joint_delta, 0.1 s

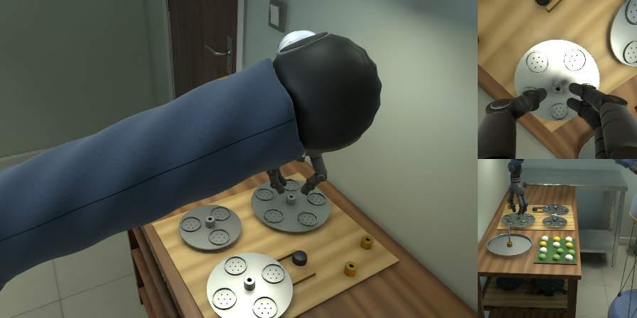R joints 119 37 -126 89 -72 24 19, 853 -317 80, -1 3 -100, -50 87 3, 38, tips 0 -31 177, 15 30 178, -15 29 178. Torso joints 578. Base. Camera 160 -738 710, 62 54 -57, 68 -74 3

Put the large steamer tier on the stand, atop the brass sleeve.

R498500500500501499500499t500502500i500497500m500498500 B500500500
